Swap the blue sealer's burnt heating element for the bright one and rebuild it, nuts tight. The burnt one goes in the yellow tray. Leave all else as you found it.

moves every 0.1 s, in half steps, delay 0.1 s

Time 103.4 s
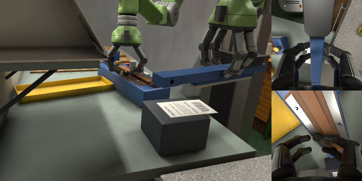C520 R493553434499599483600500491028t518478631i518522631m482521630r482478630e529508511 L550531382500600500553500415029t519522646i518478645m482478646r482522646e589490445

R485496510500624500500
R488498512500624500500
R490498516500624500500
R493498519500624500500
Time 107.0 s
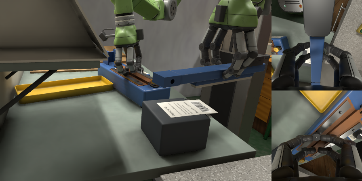C520 R498552438517599497515500599016t519484631i518516630m482510628r482490628e525502507 L550531382500600500553500415029t519522646i518478645m482478646r482522646e589491445

R495502521500376500500
R491502520502376500500
R489502518502376500500e504480485
R486502514502378500500e507488491 Li500546471
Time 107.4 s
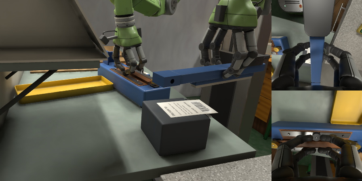C520 R496552441512599511433500574016t519484631i518516630m482510628r482490628e525496503 L550531382500600500553500415029t519522646i518478645m482478646r482522646e589491445

R486504512502384500500t500502499i501495498e509494492
R491502510502420500500t500501500i500498500
Rt500499500i500501500m500501500r500499500
R505504503500536500500i500502500m500502500r500498500
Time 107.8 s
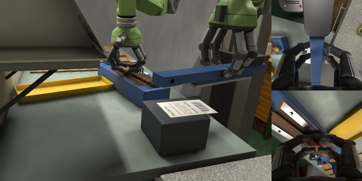C520 R494552443503599517401500516016t519483631i518515630m482510628r482490628e526495502 L550531382500600500553500415029t519522646i518478645m482478646r482522646e589490445

R512504500500592500500t500498500i500503500m500503500r500497500
R516500497500620500500t500497500i500503500m500503500r500497500
R513498494500624500500t500495500i500506500m500508501r500492501
R511498492500624500500m500508501r500492501
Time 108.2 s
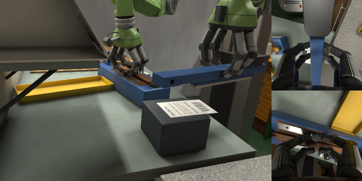C520 R496553441512599512430500571022t519480631i518518630m482513628r482487628e525496502 L550531382500600500553500415029t519522646i518478645m482478646r482522646e589491445

R507498491500624500500t500498500i500503501m500507502r500493502
R504498489500624500500m500504501
R502498488498624500500t500501500i500499500m500503501r500498501
R498498488498624500500i500499500
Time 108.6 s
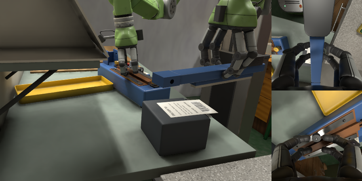C520 R497553438517599499511499599029t519477631i518522631m482520630r482479630e525500505 L550531382500600500553500415029t519522646i518478645m482478646r482522646e589490445

R494496489498624500500
R490498491500624498500
R487498494500624498500
R485500496500624500500
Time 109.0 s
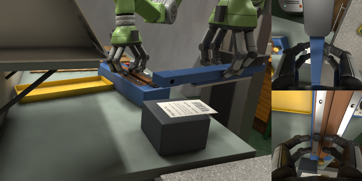C520 R495553435510599486584500554028t519478631i518522631m482522630r482479630e527506509 L550531382500600500553500415029t519522646i518478645m482478646r482522646e589490445

R486498500500622502500
R487498504500622500500
R485498508498624500500
R485498510498624500500
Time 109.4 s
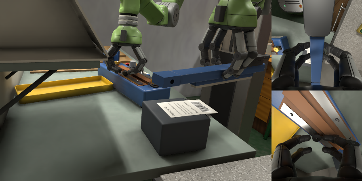C520 R492553434495599484595500470028t519478631i518522631m482522630r482479630e530509511 L550531382500600500553500415029t519522646i518478645m482478646r482522646e589490445

R488498514500626500500
R490498516500624500500
R493498517500624500500
R499498520500624500500
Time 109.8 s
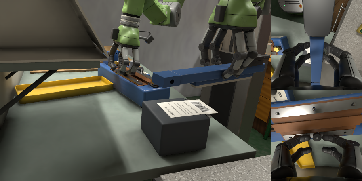C520 R489553437484599494536500407028t519478631i518522631m482522630r482479630e531508509 L550531382500600500553500415029t519522646i518478645m482478646r482522646e589490445

R501496520500624500500
R505498519500624500500
R507498519500624500500t500503500i500497500m500498500r500502500
R511498516500622500500t500505500i500495500m500495500r500505500
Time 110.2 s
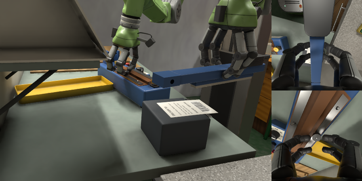C520 R489553440485599508450500413027t519478631i518522631m482522630r482479630e530504505 L550531382500600500553500415029t519522646i518478645m482478646r482522646e589490445

R512498514500616500500t500505500i500495500
R510498511500574500500t500504500i500495500m500495500r500505500
R503496508500528500500t500498500i500498500m500498500r500501500
Rt500501499i500496498m500497499r500503499
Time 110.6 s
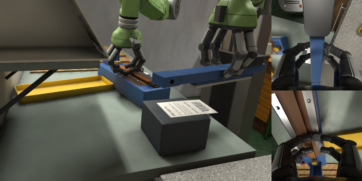C520 R491553443494599516407500462019t519482631i518517631m482516630r482484630e528501502 L550531382500600500553500415029t519522646i518478645m482478646r482522646e589490445

R501498504500500500500t500504497i500493496m500494497r500506497
Rt500506496i500490494m500492495r500509495
Ri500491495r500507496
Rt500508497i500489496m500494498r500506498
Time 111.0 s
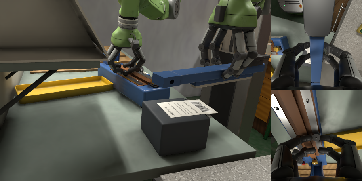C520 R491553443494599516407500463017t519483630i518516630m482510627r482491627e528500502 L550531382500600500553500415029t519522646i518478645m482478646r482522646e589490445

hold
hold
R502498502i500488495
Rt500506497i500490495m500500501r500500501
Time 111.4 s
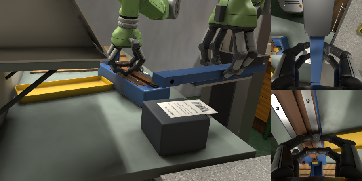C520 R491553443494599516407500462016t519483631i518516631m482507626r482494626e528500502 L550531382500600500553500415029t519522646i518478645m482478646r482522646e589490445

Rt500505497i500492496m500502501r500498501
Rt500503498i500494497m500503502r500497502
Rt500503499i500495498m500504502r500496502
R498498500500474500500t500502499i500496498m500504502r500496502
R493498497500428500500
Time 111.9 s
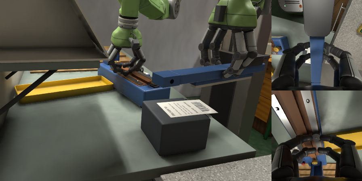C520 R491553442494599516407500463017t519483630i518515631m482510628r482491628e528500502 L550531382500600500553500415029t519522646i518478645m482478646r482522646e589490445

R491498493500392500500r500499500
R491500493500378500500t499505498i500494497m500498499r500502499
R494500491500376500500t499506498i500492497m500496498r500504498
R496500488500378502500t500507497i500490495m500494497r500506497
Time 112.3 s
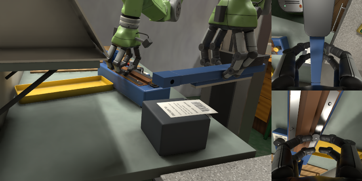C520 R489552440485599507460500408016t518483630i518515631m482511629r482489629e531504506 L550531382500600500553500415029t519522646i518478645m482478646r482522646e589490445

R500498488500378500500m500496498r500504498
R504500489500378500500t500505497i500491496m500499499r500501499
R506500489498378500500t500504498i500492497m500501501r500499501
R509500490498378500500t500503499i500494498m500503502r500497502
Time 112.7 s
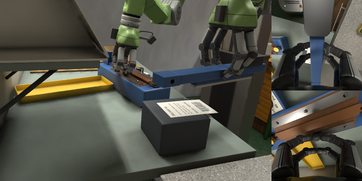C520 R489552436484599494535500406016t519484631i518515631m482508627r482493627e531507509 L550531382500600500553500415029t519522646i518478645m482478646r482522646e589490445

R511500494500378500500t500502499i500495498m500504502r500496502e491508510
R514500498500378500500i500496498e488504504
R516500499500376500500t500501499i500496498m500503501r500497501e486498500
R516500501500378500500e485490496
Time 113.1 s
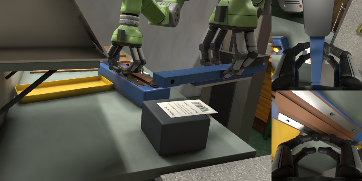C520 R492552434494599484594500467016t518483631i518516631m482511629r482490629e530509511 L550531382500600500553500415029t519522646i518478645m482478646r482522646e589491445

R515500506500378500500t500503499i500494498m500499500r500501500e485484492
R514500510500376500500t500505498i500491496m500496498r500504498e484480488
R512500514500376500500t500507497i500488494m500493496r500507496e484478486
R511500516500376500500m500494497e485478480
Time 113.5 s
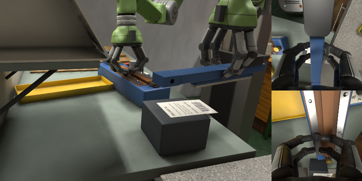C520 R496552434509599486586500552016t519484630i518516631m482511629r482490629e527506510 L550531382500600500553500415029t519522646i518478645m482478646r482522646e589491445

R507500517500378498500t500505498i500489495m500497499r500503499
R505500519500378498500i500490496m500501501r500499501
R501500520500378500500t500503498i500491496m500502501r500498501
R497500521500376500500t500502499i500493497m500503501r500497501
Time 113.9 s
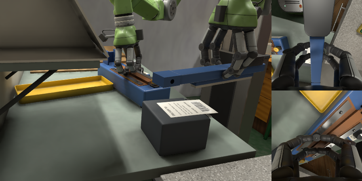C520 R498552438517599497515500599016t519484630i518516631m482507627r482493627e525502506 L550531382500600500553500415029t519522646i518478645m482478646r482522646e589491445

R495500519502376500500i500494498m500504502r500497502
R491500518502376500500t500502500i500495499r500497502
R488500514500376500500i500495498r500498501
R488500512500378500500i500494498m500500499e509490492
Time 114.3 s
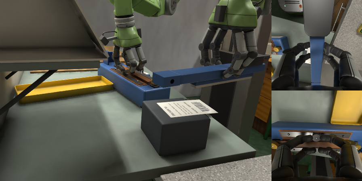C520 R496552441511599513425500566016t519483630i518515631m482511629r482490629e525495502 L550531382500600500553500415029t519522646i518478645m482478646r482522646e589491445

R489500510500400500500t500502500i500497499m500499500r500501500e509498494
R493500507502440500500t500500499i500500501r500501500e506498497
R501500504502502500500t500499499i500501500m500501500r500499500e500496498
R510500500500566502500t500498500i500502500m500502500r500498500e492498499
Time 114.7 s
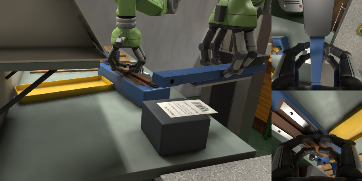C520 R494552443503599517401500515017t519483631i518516631m482511629r482490629e526495502 L550531382500600500553500415029t519522646i518478645m482478646r482522646e589491445

R516500497500608500500t500498500i500503500m500503500r500497500
R515498495500624500500t500497500i500503500m500504500r500497500
R513496492500624500500t500496500i500506500m500508501r500491501
R509496490500624500500t500497500
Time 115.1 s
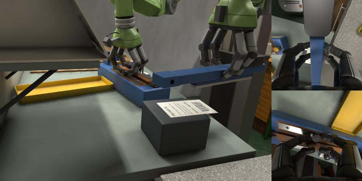C520 R496553441512599512429500571023t519480630i518519631m482514629r482487629e525496502 L550531382500600500553500415029t519522646i518478645m482478646r482522646e589491445

R506498489500624500500t500499500i500502499m500506501r500493501
R502498488500624500500m500503501
R498498488498624500500i500499500
R494498489498624500500
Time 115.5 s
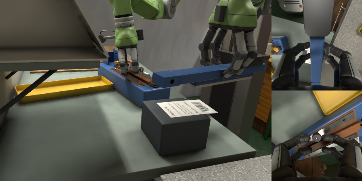C520 R497553438517599499510499599029t519478630i518522630m482521630r482479630e525501505 L550531382500600500553500415029t519522646i518478645m482478646r482522646e589491445

R492500491500624500500
R489498492500626500500
R487498496500624500500
R486498498498624500500
